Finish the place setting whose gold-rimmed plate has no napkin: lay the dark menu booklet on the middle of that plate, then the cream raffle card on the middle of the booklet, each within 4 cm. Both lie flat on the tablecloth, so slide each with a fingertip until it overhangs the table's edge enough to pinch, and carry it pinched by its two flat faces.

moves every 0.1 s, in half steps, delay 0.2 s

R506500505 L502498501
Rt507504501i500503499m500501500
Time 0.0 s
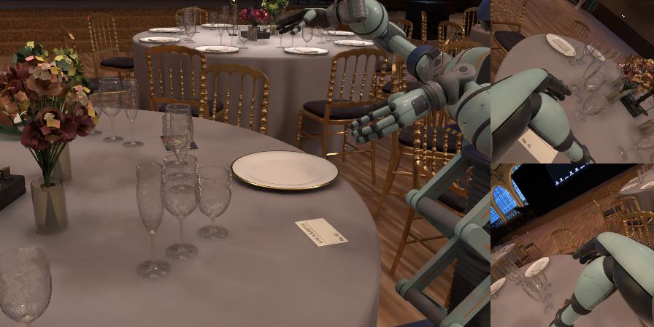C519 R535547692415544473466492594096t515488623i521606624m504606625r487607622e632559744 L568580546422543546545486588096t515512623i521394624m504394625r487393622e649593483

Rt537527501i501509496m500509499r500504499 L504498502
Rt558557487i503525486m500522495r499513495
Rt550581467i505530479m500539482r496528485
Rt510587453i505527478m500535479r496531480
Rt485561464i503516485
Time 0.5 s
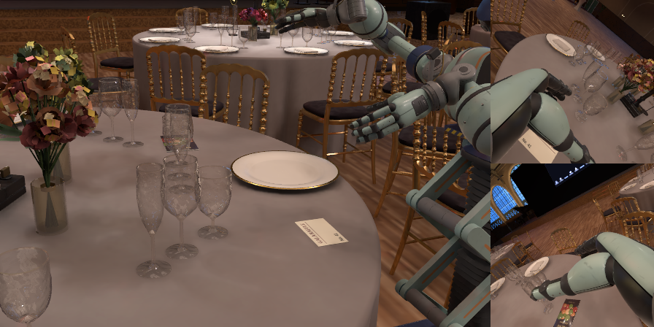C519 R535547691415544473466492594081t565526619i523622617m504623623r487616619e631559744 L568580546422543546545486588096t515512623i521394624m504394625r487393622e649593483

Ri501508491m501509492r498511489
Rt487510495i500504495
Rt492504499i500502497
R506502507
R501502507502498501500m500500499
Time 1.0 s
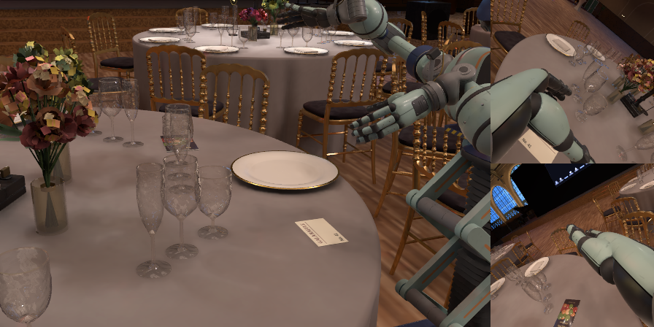C519 R535547691415544473466492594031t559602576i527642598m505654602r482645598e631559744 L568580546422543546545486588096t515512623i521394624m504394625r487393622e649593483

R494500508504496500500t499501499
R488500507504492500500m500500499e466524493
R480500510505490498500t500501499e458534491
R473500514508490497500e451542490
R466504515510490498500m500500501e445552490
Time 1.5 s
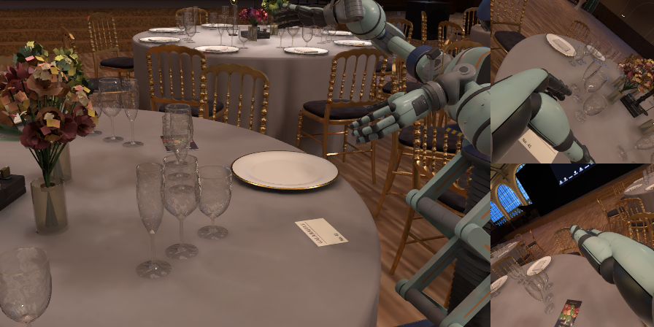C519 R532547692416545471462490592030t555604575i527644597m505653601r482645597e631560744 L568580546422543546545486588096t515512623i521394624m504394625r487393622e649593483

R461506517512488497500
R456510519515486496500t501500500
R449516523517486497500
R445522527517486497500
R431568520523484489500t499500500e405628453
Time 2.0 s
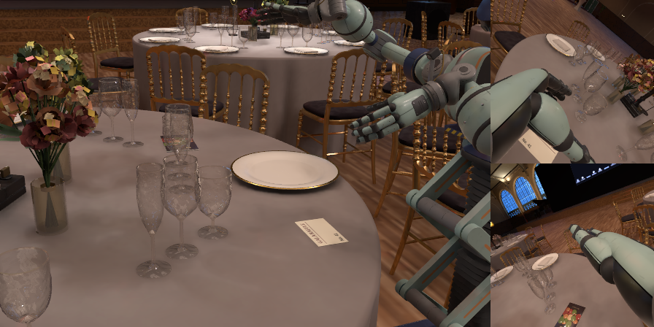C519 R518548695422553467450480584030t557603574i527644597m505653602r482645597e622567742 L569580546422543546545486588096t515512623i521394624m504394625r487393622e649593483

R437540530521486497500t498501500e404630446
R435536535519486498500t498501500e425598447
R434542531523486498500t500501500e437572446
R432570521527486495500t499500500e440576440
R432584517528486491500t501499500e443570438
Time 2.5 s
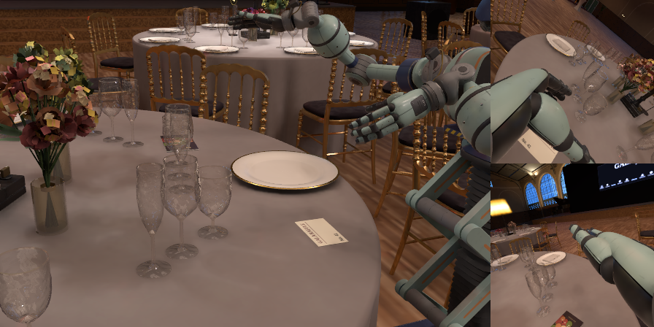C519 R500558702429563468439468572029t556604574i527644597m505653602r482645597e609586735 L568580546422543546545486588096t515512623i521394624m504394625r487393622e649593483

R433596515529486490500t499500500e448564436
R438604509529486490500e453564431
R445608503530486488500e457556431
R453614497530484488500e460552430
R460616492530484488500e465550428
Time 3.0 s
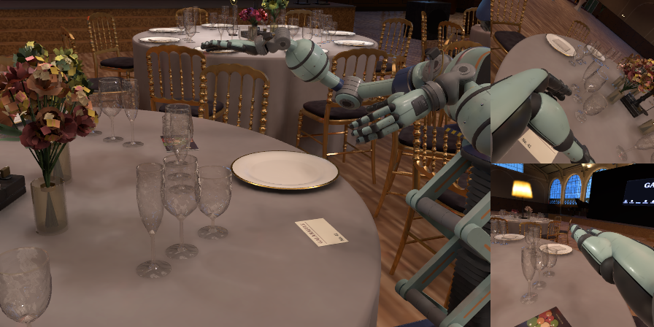C519 R482584706440577478426458553030t555604574i527644597m505653602r482645597e598603722 L568580546422543546545486588096t515512623i521394624m504394625r487393622e649593483

R465618486528484487500e469544430
R472612480527484486500e474536434
R481604475526484488500e475532435
R488594474523486489500e478528439
R492586474520486490500e480522444
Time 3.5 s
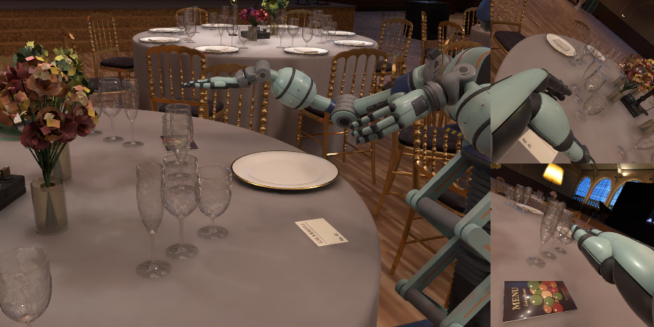C519 R471616702453588491414457528030t555604574i527644597m505653602r482645597e592616708 L568580546422543546545486588096t515512623i521394624m504394625r487393622e649594483

R496576476518488491500e482516449
R499560479514490493500e485510457
R501546483509492495500e486506465
R503532488506494496500e486502469
R503516495
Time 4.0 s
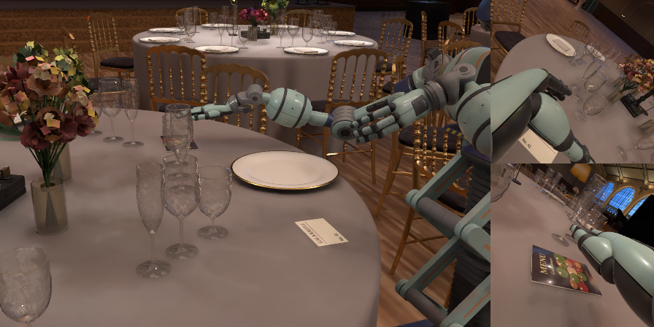C519 R469637696461592502408462510030t555604574i527644597m505653602r482645597e591623697 L568580546422543546545486588096t515512623i521394624m504394625r487393622e649593483

R504504497
R504498500500500500500
hold
hold
hold
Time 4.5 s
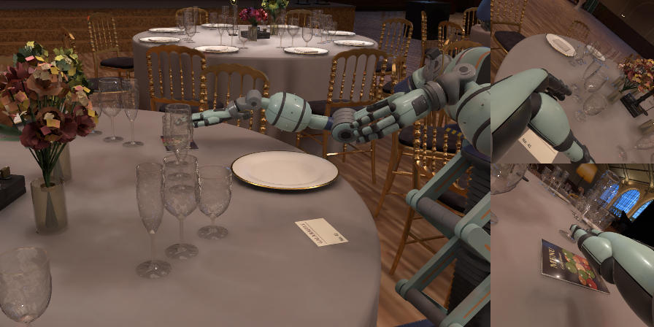C519 R469641694463593503408463508030t555604574i527644597m505653602r482645597e591624695 L568580546422543546545486588096t515512623i521394624m504394625r487393622e649593483

hold
R505496503
hold
R506498501
hold
hold
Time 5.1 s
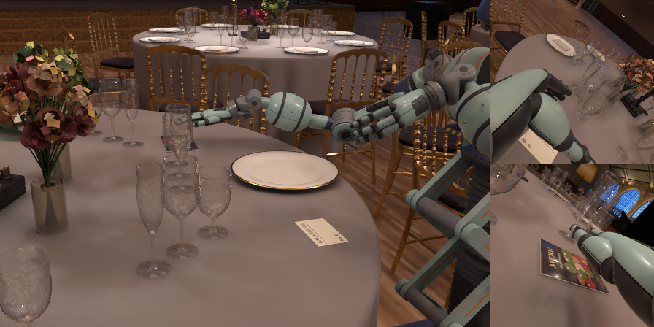C519 R469640695463593503408463508030t555604574i527644597m505653602r482645597e591624695 L568580546422543546545486588096t515512623i521394624m504394625r487393622e649593483

hold
R504496502
Re484496486 L502496501e497508501
Re484502488 Le495512502
R504498500e482506487 Le492516503
Re482508487 Le489516504
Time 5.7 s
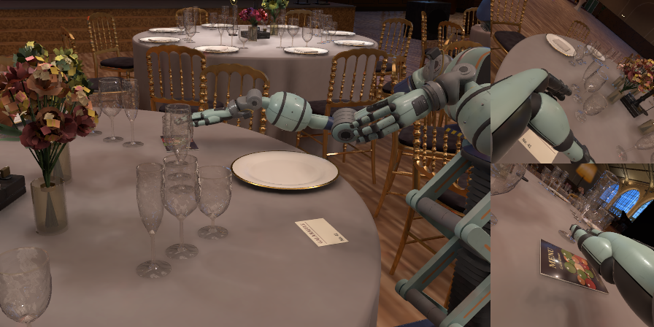C519 R469640695463593503408463508030t555604574i527644597m505653602r482645597e591625695 L568579546422543546545486588096t515512623i521394624m504394625r487393622e649594483

Re479512488 L504496502e489518504
Re478516490 Le487520505
Re478516490 Le486522507
Re477516487 L503496504e486522507
Re477516487 Le488522507
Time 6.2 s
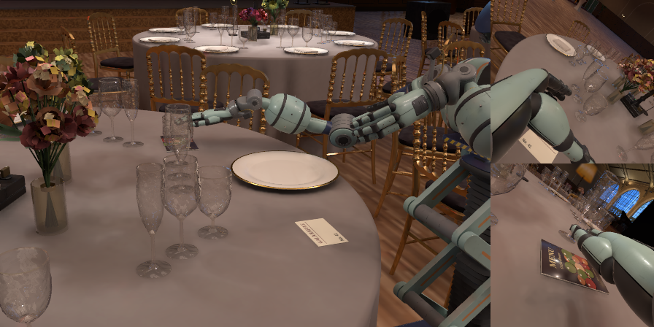C519 R469640695463593503408463508030t555604574i527644597m505653602r482645597e589630696 L568580546422543546545486588096t515512623i521394624m504394625r487393622e647597484

Re477516487 L504498502e488522506
Re479514488 L504498502e488522506
Re480512486 Le490522506
Re482508487 Le493520506
Re484506488 Le494516504
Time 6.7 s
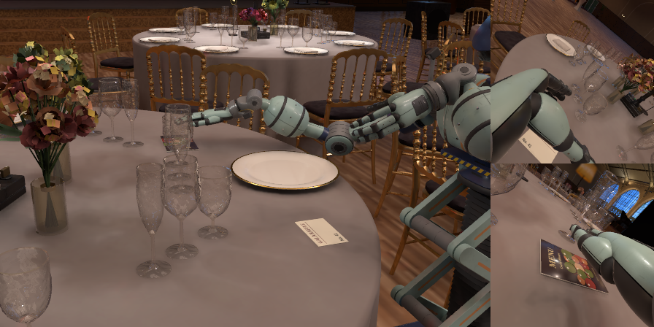C519 R469640695463593503408463508030t555604574i527644597m505653602r482645597e587637696 L568579546422543546545486588096t515512623i521394624m504394625r487393622e643600485

R504500502 L504500502
Re487500485 Le497514501
hold
hold
hold
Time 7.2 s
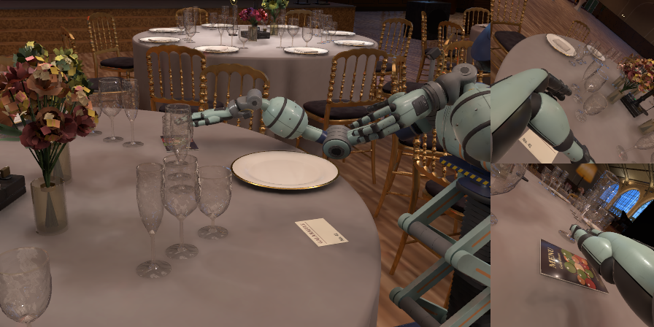C519 R469640695463593503408463508030t555604574i527644597m505653602r482645597e585640696 L569580546422543546545486588096t515512623i521394624m504394625r487393622e642603486

hold
R493506497502504496500
R480514491502508490500
R466522484505512485500
R460528481507516481500
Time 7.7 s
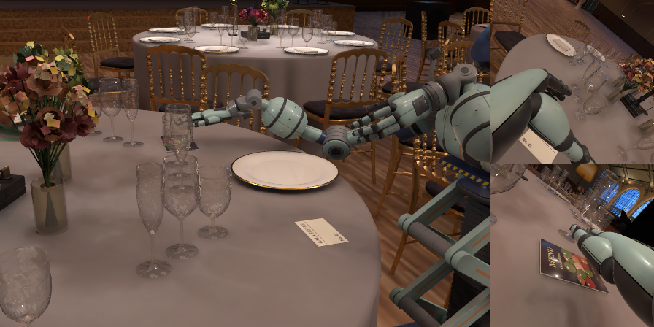C519 R468641695464593504407464508030t555604574i527644597m505653602r482645597e584639695 L569579546422543546545486588096t515512623i521394624m504394625r487393622e642602486

R463530480505514485500 L502498501
R470530484504508491500
R479528488503504495500
R490522493
R500510496
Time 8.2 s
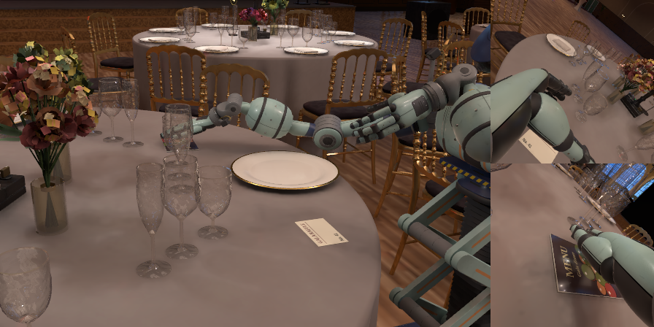C519 R458649690479597511404477517030t555604574i527644597m505653602r482645597e574625682 L568580546422543546545486588096t515512623i521394624m504394625r487393622e642602486

hold
hold
hold
R511500501
R511502501
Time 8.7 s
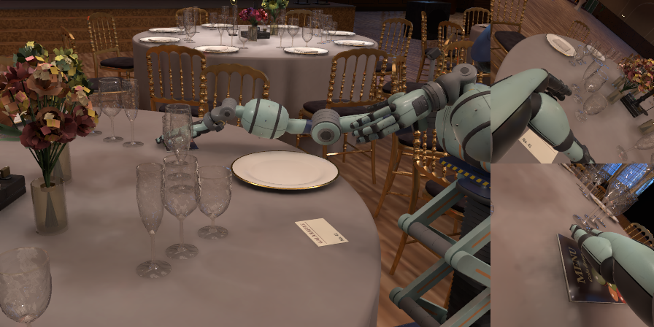C519 R455652689480597511404478518030t555604574i527644597m505653602r482645597e572621679 L568580546422543546545486588096t515512623i521394624m504394625r487393622e642602486

R512504499
R512506499
R511508501
R511510501
R512510499
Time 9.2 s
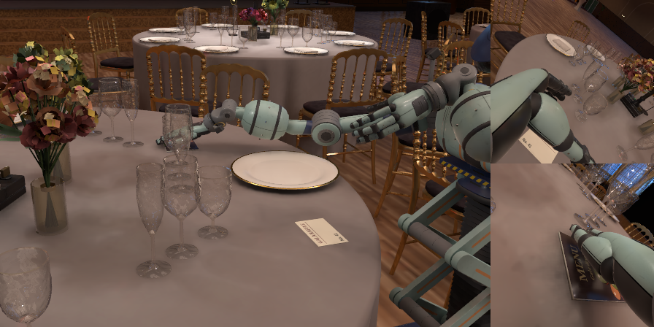C519 R455653689480597511404478518030t555604574i527644597m505653602r482645597e572622679 L568580546422543546545486588096t515512623i521394624m504394625r487393622e642602486

R512510499
R511512501m500499501
R511496501m500499501r500499501
Ri500499501r501499502
Rm500499501
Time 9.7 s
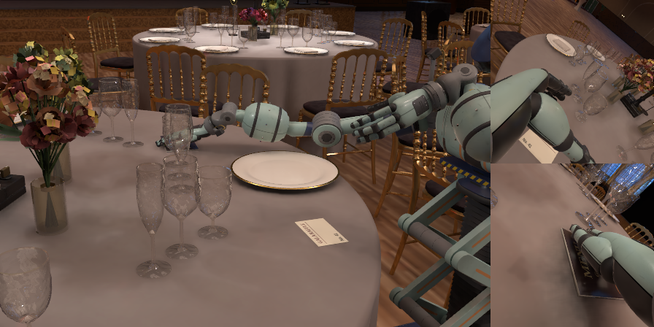C519 R455655689478597511405476518031t555604574i527644596m504655601r482646596e572623679 L569579546422543546545486588096t515512623i521394624m504394625r487393622e642603486

hold
Rr500499501
R512500499m500499501r500498501
R512502499r500499501
R513504500r500499500
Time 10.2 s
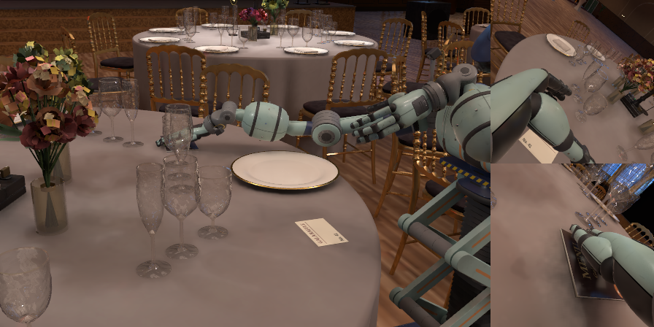C519 R455655689479597511404477518030t555604574i527643597m504654601r483645597e572622679 L568580546422543546545486588096t515512623i521394624m504394625r487393622e642603486

R513506500
Rm501498502r500499501
hold
Rm501497503
Rr500498502
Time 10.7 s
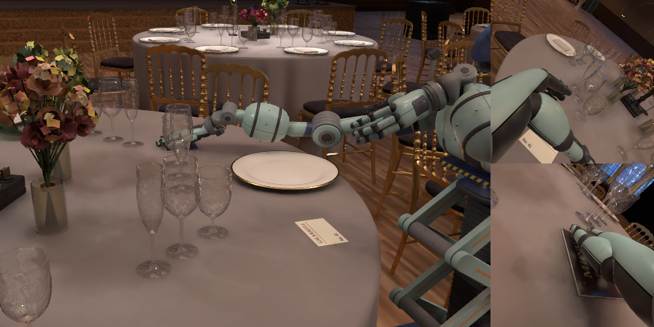C519 R455655689479597511404477518030t555604574i526644596m504655600r482646596e572623679 L568580546422543546545486588096t515512623i521394624m504394625r487393622e642602486

R513502502i501499502
R518502504500500496500m501497504r500498503
R526500510500500491500r500498503
R535498519500502487500i500500501
R545496526501502485500i500499502m499496505
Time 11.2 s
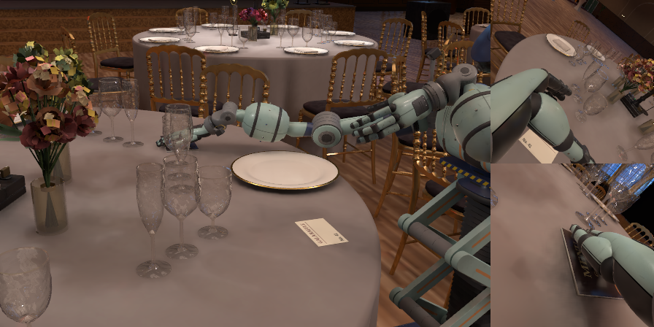C519 R456655689479597512404477518030t555604574i527644596m505654600r482645596e573623679 L568580546422543546545486588096t515512623i521394624m504394625r487393622e642603486

R553496532501502483500i499498503m498495505
R558498536500502482500i499498502
R559498539499502484500m497495505
R560502542500502487500i498498502m497495506r500498502
R560504542i498499501m497495506
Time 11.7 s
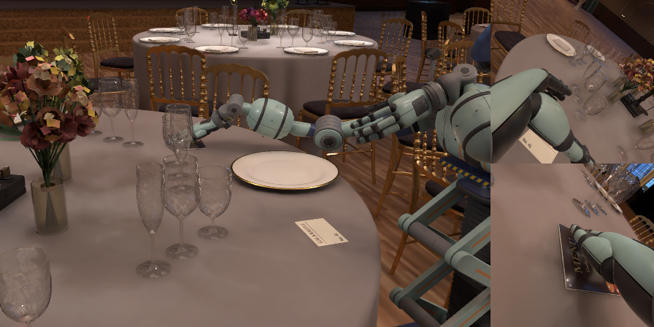C519 R466653695490599513402487517030t555604574i528644596m506654600r482645598e576628686 L568580546422543546545486588096t515512623i521394624m504394625r487393622e642603486

R558504541i498499500
R555504537
R545502530r500501499
R532502522i499500499
R520502514498502495500i499500498r500501498
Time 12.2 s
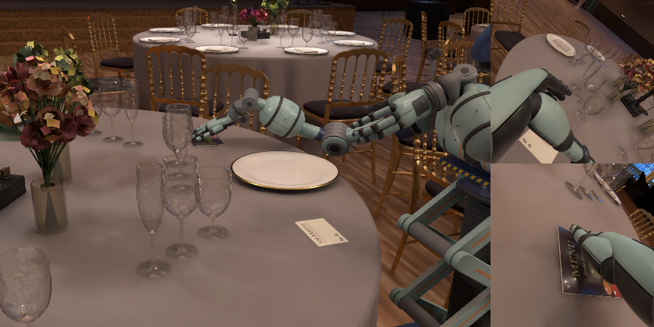C519 R481651706493599514402491517029t555604574i527643598m504653602r482643599e586638699 L568580546422543546545486588096t515512623i521394624m504394625r487393622e642603486

Ri499501496r500501499
Ri499502495
Ri500502495m499496504
Ri501501499
R506504505m498496504
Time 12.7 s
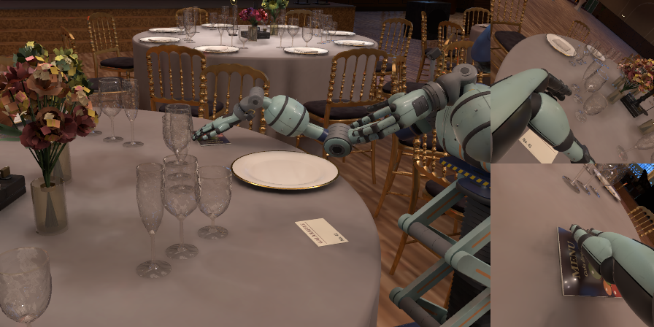C519 R484651708494599514402492517029t555604574i526643596m504653602r482645597e587639700 L568580546422543546545486588096t515512623i521394624m504394625r487393622e642603486

R514504509i501499502
R524504514i500499502
R539504521
R552502527
R561502531m498495506
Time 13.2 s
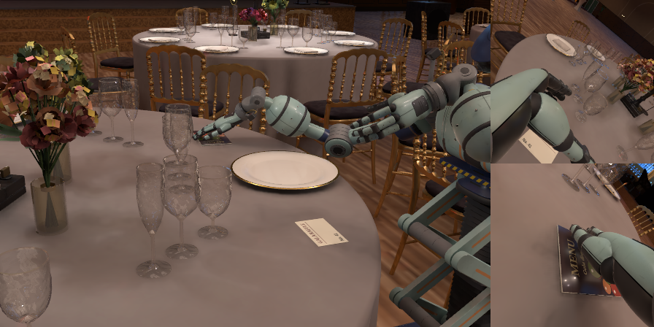C519 R486651709495599514402492517030t555604574i527644596m504654601r482645597e588640702 L568580546422543546545486588096t515512623i521394624m504394625r487393622e642603486

R566504533
R567504536m499495506
R568504534
R568504534
R564504533m499495505
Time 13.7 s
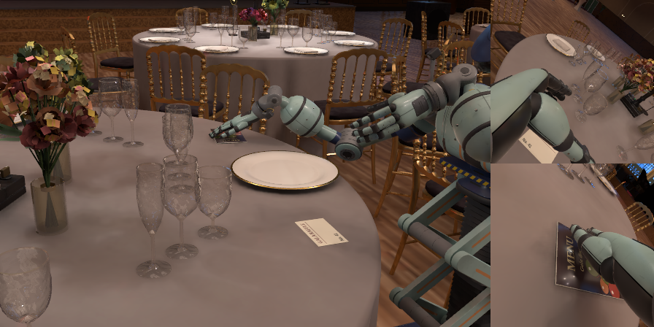C519 R502651717494599514402492517030t555604574i527644596m504654601r482645597e600647712 L568580546422543546545486588096t515512623i521394624m504394625r487393622e642603486

R557504529
R546504524
R532504517
R520504509m499495506
R511504505
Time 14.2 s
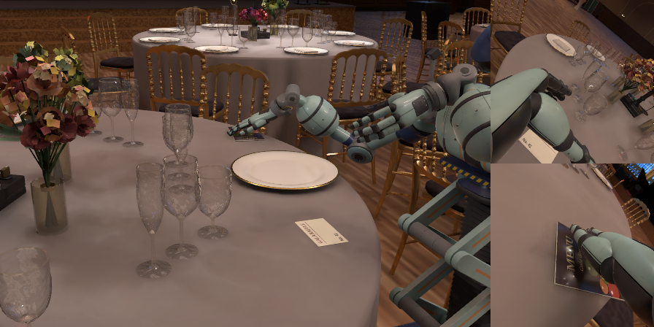C519 R516651725494599514402492517030t555604574i527644596m504654601r482645597e612651718 L568580546422543546545486588096t515512623i521394624m504394625r487393622e642603486

Rm499494506
R505504503i500499501m499494506
Ri500499502
R504502502m499494507 L504496502
R504492500m499493507e487482494 L502486501e500498500
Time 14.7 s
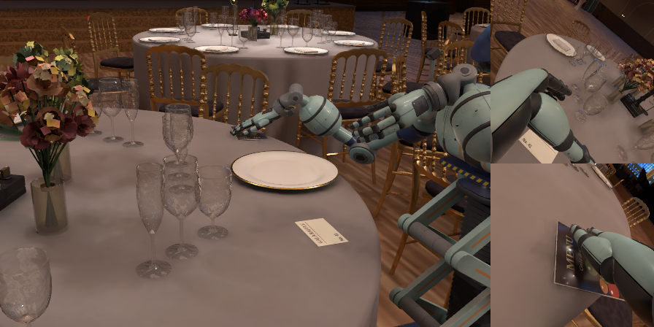C519 R519651726494599514402492517030t555604574i527644596m505654601r482645597e613652719 L568580546422543546545486588096t515512623i521394624m504394625r487393622e642603486

R504476500i499500500e487468494 L502470501e500482500
R504460502i500499500e486456496 L503456504e500468500
R504450502i500500499m500502499e484450497 L504450502e496464503
R502448501m500504496e484450497 L504450502e496464503
R502458501m501505495e487454494 L504458502e500470500
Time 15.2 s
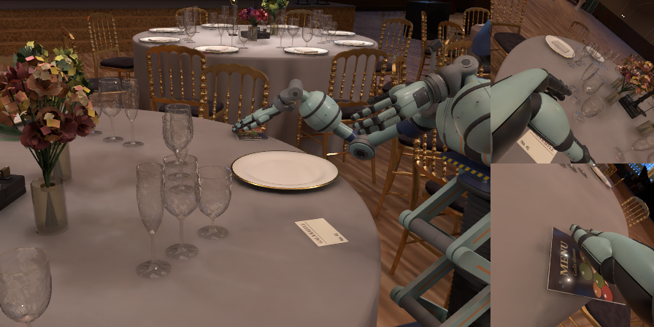C519 R519647726496599514402493518027t555604574i526643597m504648607r482645597e613647719 L568574546422543546545486588096t515512623i521394624m504394625r487393622e642597486

R504462500e489456495 L502460501e500470500
R504460500e489456495 L502458501e500470500
R502458501e487456494 L504458502e500470500
R502458501e487454494 L504458502e500470500
R502458501e487454494 L504458502e500468500
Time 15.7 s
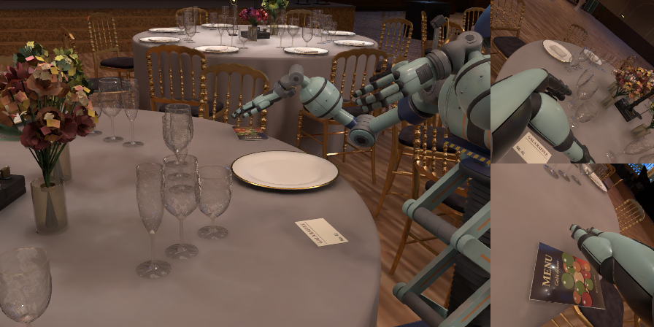C519 R519634726496599513402493518029t555604574i527643596m505653602r482645597e613635719 L568562546422543546545486588096t515512623i521394624m504394625r487393622e641585486

R504460500e489456495 L504460502e500470500
R504466500e490458493 L504464502e500474500
R504474502e493464492 L504474502e503480499
L502488501
hold
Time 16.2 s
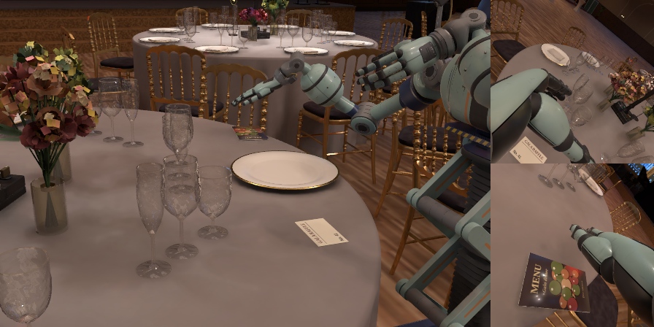C519 R519623726496599513402494518029t555604574i527643596m505653602r482645597e613624719 L568551546422543546545486588096t515512623i521394624m504394625r487393622e641574486

hold
hold
hold
Rt501500500i500500501
Rt511492504i500495506m500498502r500498502
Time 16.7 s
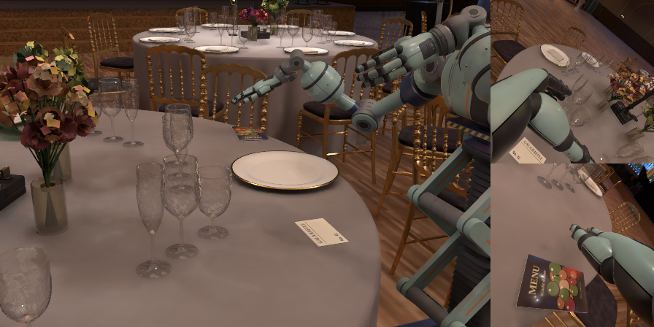C519 R519622726496599513402494518029t555604574i527643596m505653602r482645597e613622718 L568550546422543546545486588096t515512623i521394624m504394625r487393622e642573486

Rt523467520i499485515m500487511r501475518
Rt514438538i498476520m501471519r504430520
Rt480415545i497470521m502464519r507404485
Rt441415530i498478513m501468512r506425452
Rt449444513i499486507m501481505r504467451
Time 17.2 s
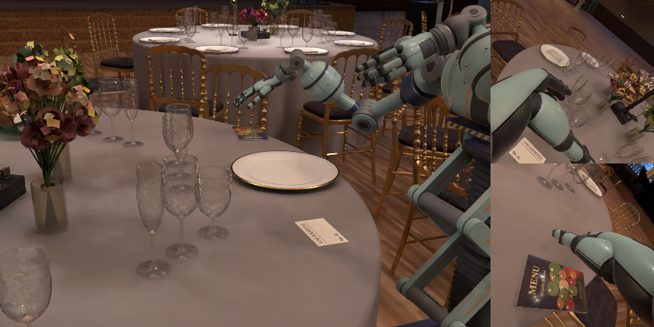C519 R519622726496599513402493518045t577574593i526629611m505639614r484614617e613622718 L568550546422543546545486588096t515512623i521394624m504394625r487393622e642573486

Rt467471499m500491501r501495476
Rr500500493
Rt493501500i500498501m500498500
R506504507497496505500t497508501i500495501m500495500
R511508519497492512500t498511501i500492501m500492500r500500499
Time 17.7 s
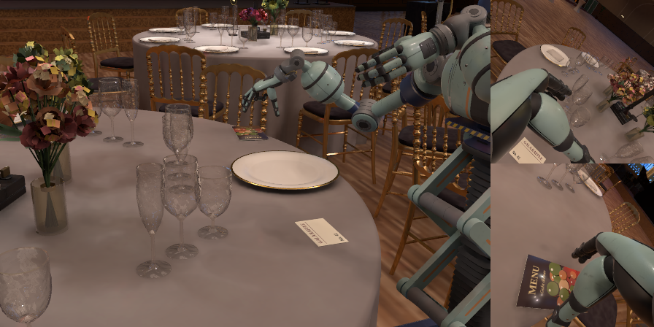C519 R519622726496599513402493518096t518489624i524606624m506606625r490540567e613622719 L568550546422543546545486588096t515512623i521394624m504394625r487393622e642573486

R516514532497488521500t499511500i500491500m500490500
R519518540496486527500t500510500i500490500m500489500
R522522543495484529500t500509500i500490500m500489500
R521520545494484531500t500510500i500490500m500489500 L504498502
R521520545493484528500t500511500i500490500m500489500
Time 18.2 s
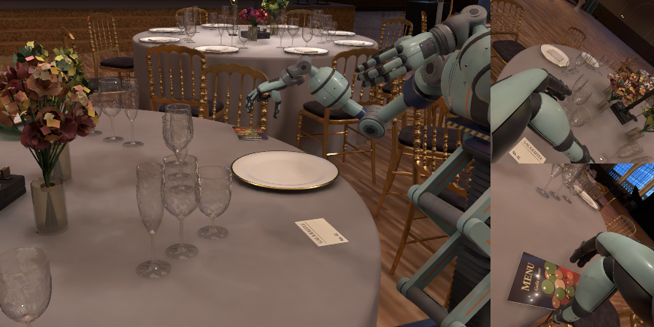C519 R521625732481598510403480510076t515503625i524594625m506595625r490540566e622629718 L568550546422543546545486588096t515512623i521394624m504394625r487393622e642573486

R520522543495484529500t500510500i500489500m500489500
R517522539495486529500t500509500i500489500m500489500
R514522535495488529500t500509500i500489500m500489500
R512520530495488529500t500503499i500498499m500498499
R510522525495490529500t501515496i499492498m500492497r500501498
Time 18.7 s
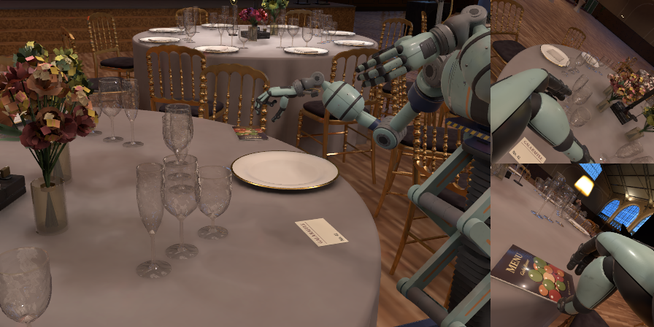C519 R525631743454589501411454498043t515518625i524577626m506577625r490540566e634637714 L568550546422543546545486588096t515512623i521394624m504394625r487393622e642573486

R508522519495490529500t500501500i500497500m500497500r500501500
R505520513495492529500t500504499i500498500m500498500
R500520509495494529500t501514496i500493499m500493498r500500498
R497520505497494530500t500498501i500501501m500501501r500499501
R497520501497494530500t500505500i500497500m500497500r500499499
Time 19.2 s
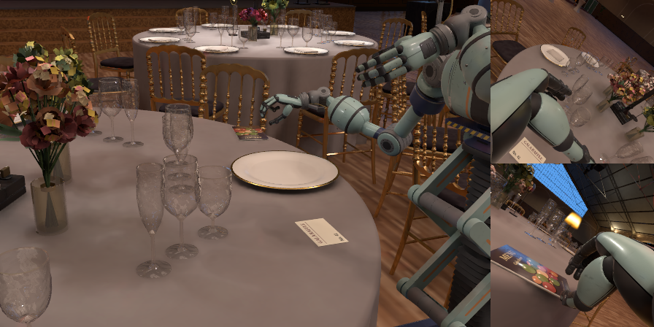C519 R526636749432573492428431493026t515527624i523569625m506569625r490541566e636641709 L568550546422543546545486588096t515512623i521394624m504394625r487393622e642573486

R497518501495496529500t499489503i501504501m500504502r500500502
R496518498497496525500r500500501
R492516498498496523500
R490514498496496518500i500501500
R487512498497498512500
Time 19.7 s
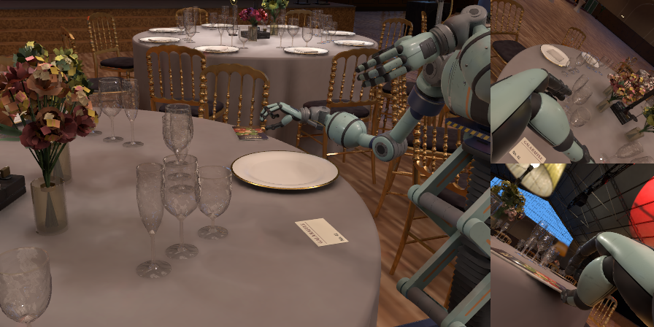C519 R524641750415552486449414492025t515528624i524568625m506568625r490540566e630644702 L568550546422543546545486588096t515512623i521394624m504394625r487393622e642573486

R486510498498498508500
R484506497499498506500
R482506496
R480504495
R484502497
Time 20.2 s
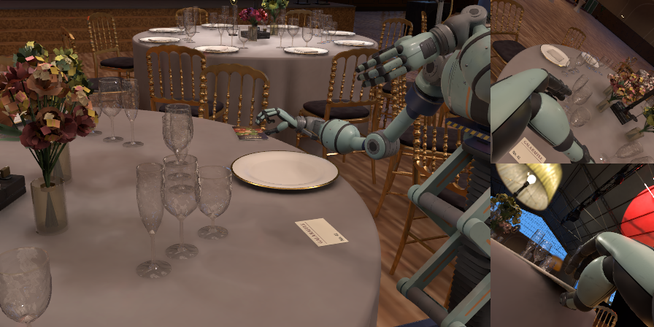C519 R519644749410541483460409493029t515525625i524569625m506569625r490540566e622641700 L568550546422543546545486588096t515512623i521394624m504394625r487393622e642573486

R489500499
hold
hold
hold
Rt500505500i500497500m500496500
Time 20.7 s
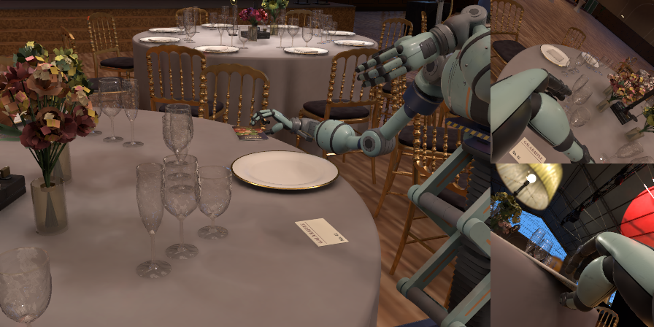C519 R516645748410541483460409493029t515525625i524569625m506569625r490540566e620640701 L568550546422543546545486588096t515512623i521394624m504394625r487393622e642573486

Rt500506500i500495500m500495500
Rt500506500m500495500
Rt500505500i500495500m500495500
Rt500505500i500495500m500495500
Rt500505500i500495500m500495500
Rt500505500i500495500m500495500
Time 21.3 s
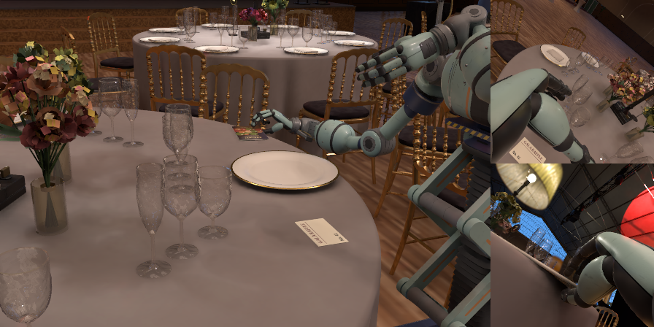C519 R516645748410541483460409493017t515531625i524564625m506563625r490540566e620640701 L568550546422543546545486588096t515512623i521394624m504394625r487393622e642573486

Rt500505500i500495500m500495500
Rt500505500i500495500m500495500
Rt500500499i500495500m500499500
Rt501509497i499496499m500496498r500500499
Rt502523491i497491496m499489494r500500497
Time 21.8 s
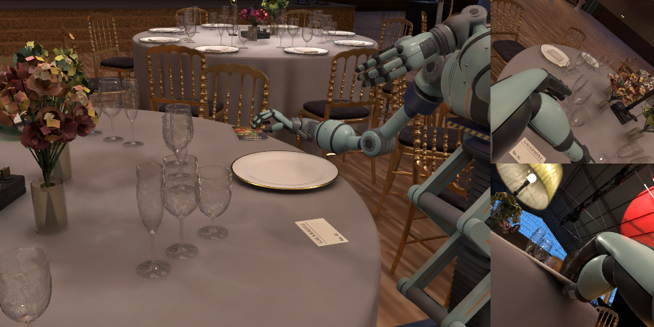C519 R516645748410541483460409493005t515537625i524557626m506557626r490540566e620640701 L568550546422543546545486588096t515512623i521394624m504394625r487393622e642573486

Rt504534483i496485492m499484490
Rt505535482i496483492m498482490r500500497
Rt505532483r500500497
Ri497483492m497481489
R501504498t504532483r500500497
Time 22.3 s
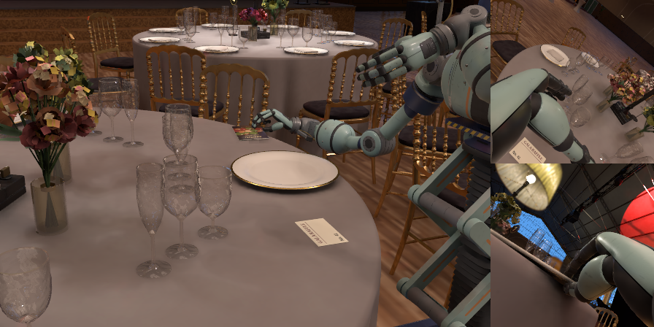C519 R516644748410540483461408493000t515541624i523556625m508557626r490540563e620640701 L568550546422543546545486588096t515512623i521394624m504394625r487393622e642573486

Rr500501497
hold
R502498496r500501497
R503486495
R502466490501500498500
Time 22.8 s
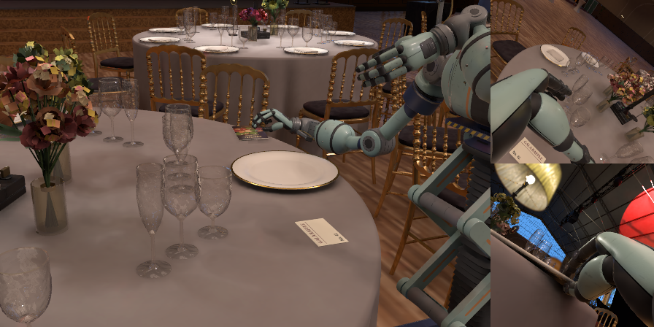C519 R516644748410540483461408493000t516541624i526555625m505556625r490541559e620640701 L569550546422543546545486588096t515512623i521394624m504394625r487393622e642573486

R503440484m500483491r500501499
R505424480500500500500
R505420476
R508428464499498502500
R510442451501496503500
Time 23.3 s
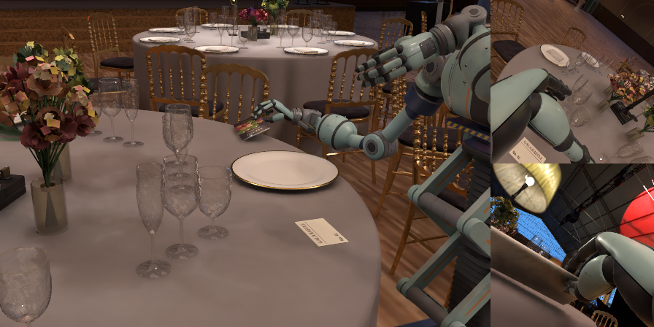C519 R516631744410540484460408493000t516542623i527554625m505555625r490542556e623643698 L568550546422543546545486588096t515512623i521394624m504394625r487393622e642573486

R512458437499494502500
R514474423500492500500
R516486410501492498500
R518494402501490498500t503530484i493483492m500482489r500501500
R519496398500490500500
